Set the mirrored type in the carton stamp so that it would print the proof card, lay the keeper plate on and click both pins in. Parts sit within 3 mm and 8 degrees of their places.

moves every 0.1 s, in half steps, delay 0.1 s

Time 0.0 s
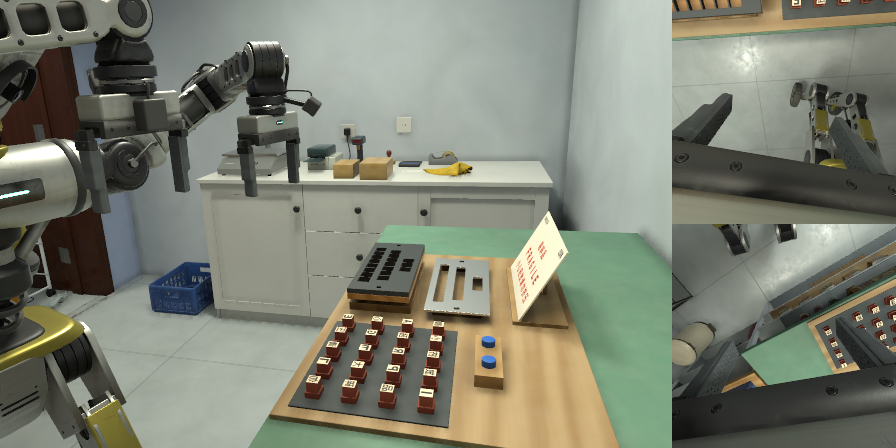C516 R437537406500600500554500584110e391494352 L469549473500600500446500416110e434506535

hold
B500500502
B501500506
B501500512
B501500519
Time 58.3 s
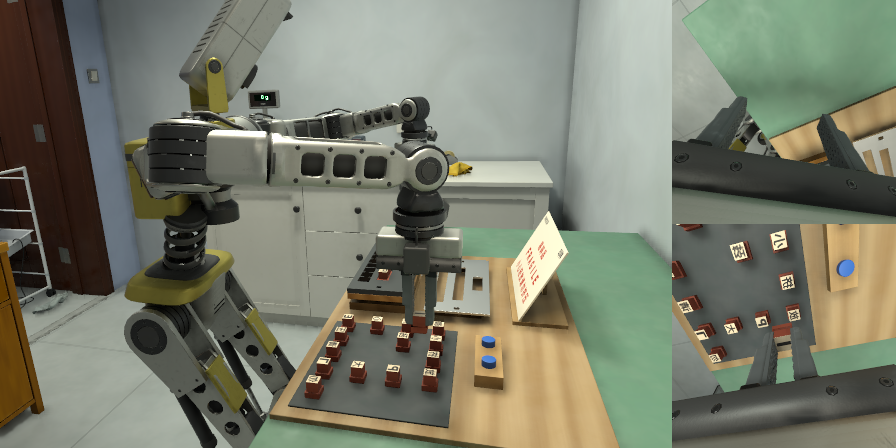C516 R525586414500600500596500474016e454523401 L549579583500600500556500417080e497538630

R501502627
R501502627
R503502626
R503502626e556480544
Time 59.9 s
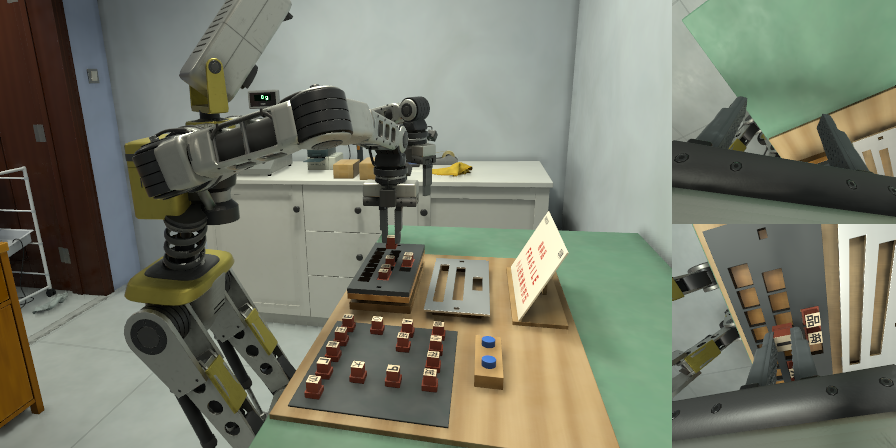C516 R525589510500600500596500474016e493517447 L549579583500600500556500417080e497538630

hold
R499500498
R499502498
R500514500
R500528500500502500500
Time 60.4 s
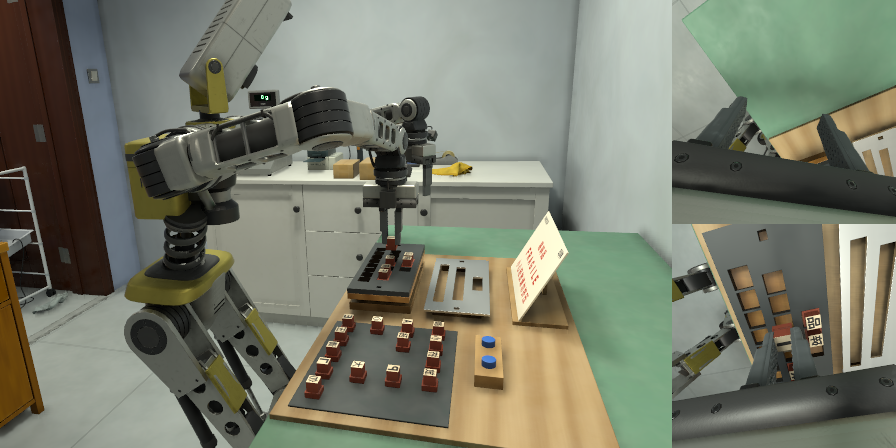C516 R526590510500600500596500474016e493518447 L549579583500600500556500417080e497538630

R500532500
R500528500
R500524500
R502520499
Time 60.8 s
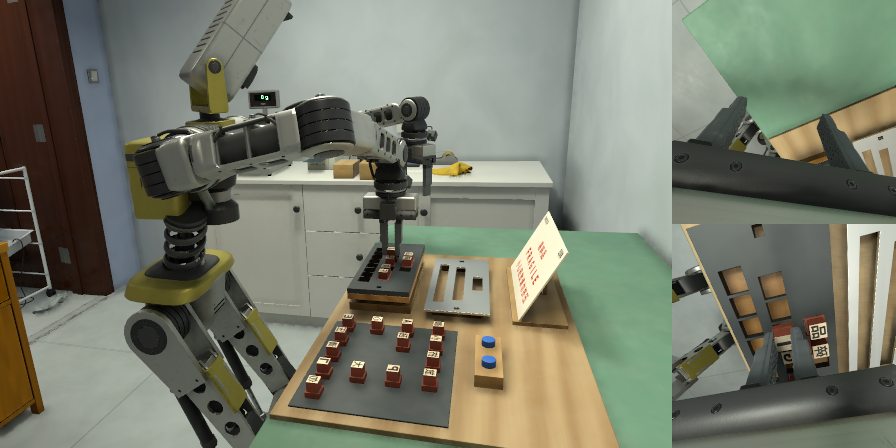C516 R525596510500600500596500473016e494521448 L549579583500600500556500417080e497538630

hold
hold
hold
R500500500500500500510
hold
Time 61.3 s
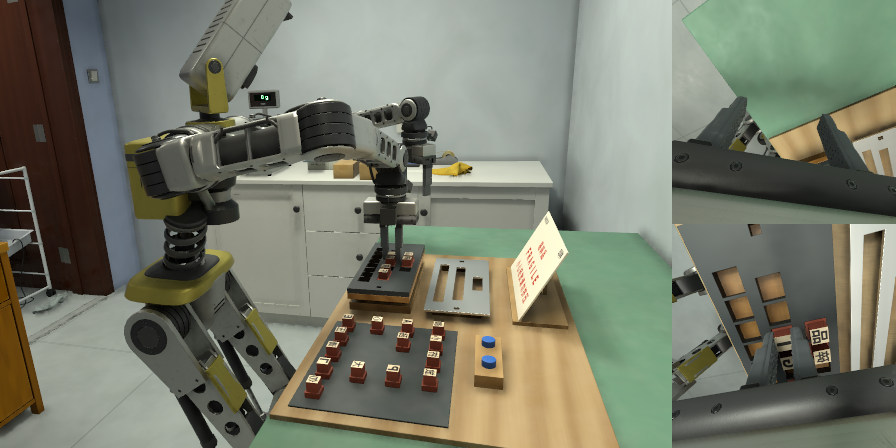C516 R526598510500600500596500473016e494522448 L549579583500600500556500417080e497538630

hold
hold
R500488500
R501464497500502500500
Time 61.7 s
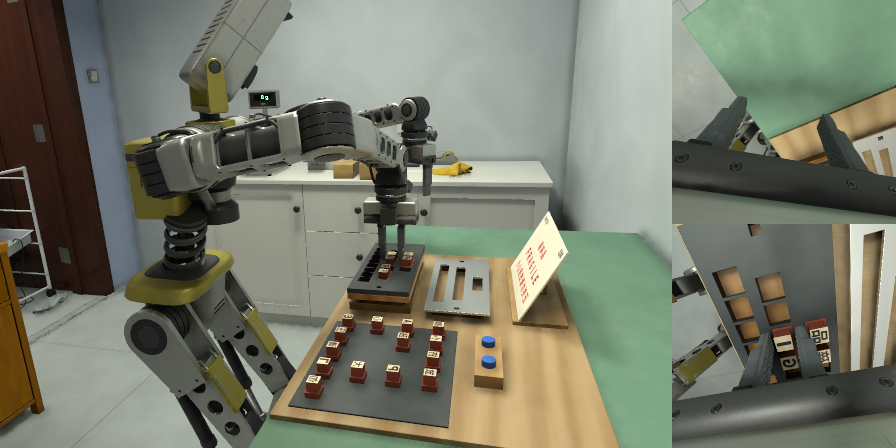C516 R526598510500600500596500473026e494522448 L549579583500600500556500417080e497538630

R493450478500520500500
R478452450500552500500
R469470425500578500500e461458435
R465490412500592500500
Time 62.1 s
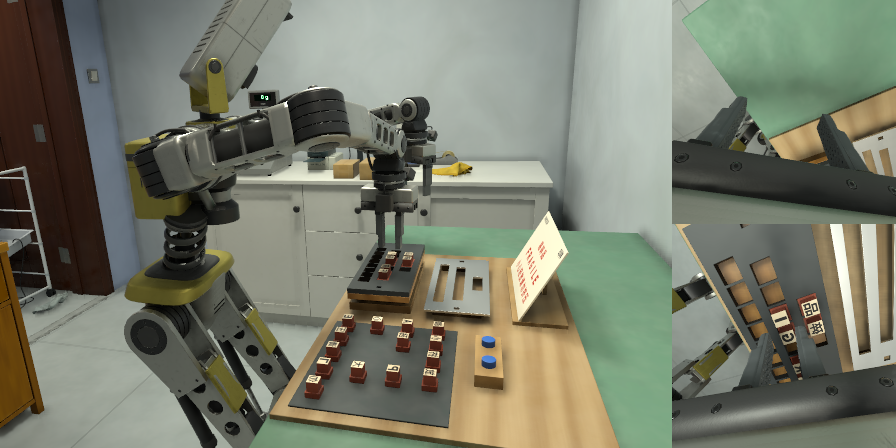C516 R524589504500600500589500455026e491516442 L549579583500600500556500417080e497538630

R463500409498598501503
R464504406498600501500
R463504405500600500500
R461504406500598500500e433490432
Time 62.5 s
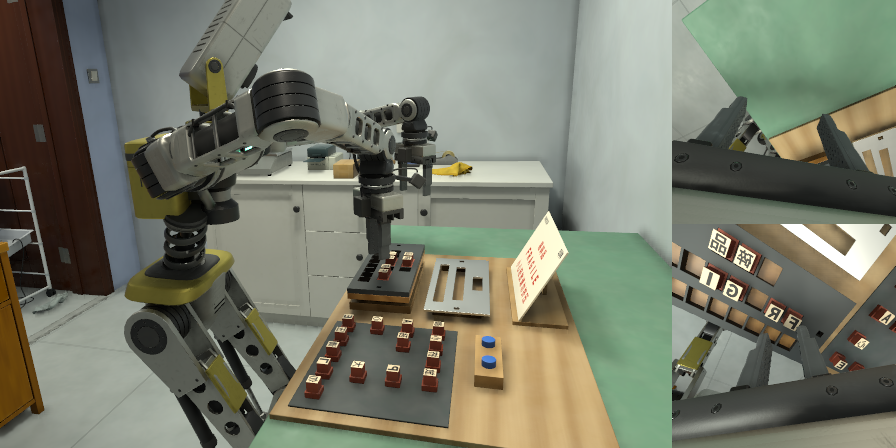C516 R516588484500600500537500407029e480511426 L549579583500600500556500417080e497538630

R462504407500598500500e430492439
R463504409501598502500
R462504407501598502503e420526435
R462504407498600501500e417544438
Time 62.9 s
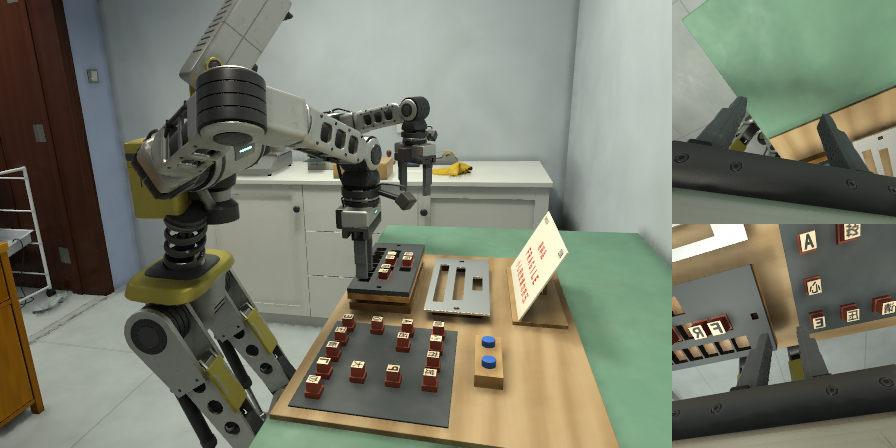C516 R507589464501600501463501407029e464510411 L549579583500600500556500417080e497538630

R464504406498600501500e414556444
R464504406498598501500
R461506406498598501500
R462506407498598501500e409554472
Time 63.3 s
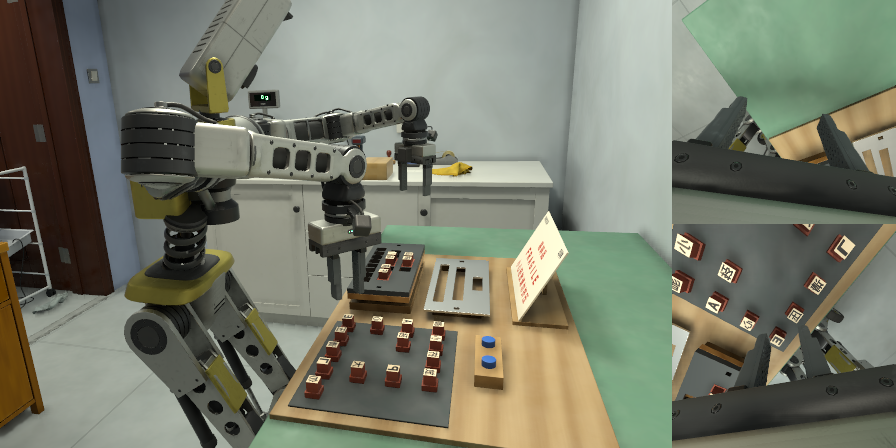C516 R499590443500600500409500458032e444521398 L549579583500600500556500417080e497538630

R465518412500584500500e418552483
R470534424500562500500
R478540445498538501500
R488536467498518501500
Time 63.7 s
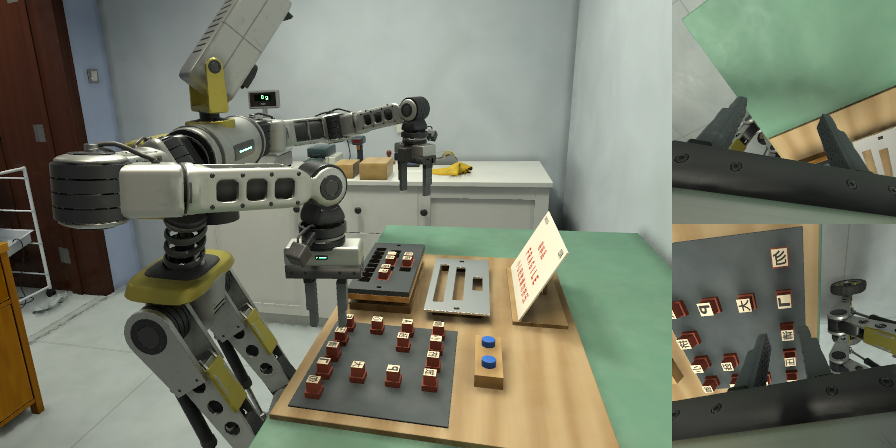C516 R491594424501600501402501519032e426531394 L549579583500600500556500417080e497538630

R496524486
R499510496
hold
hold
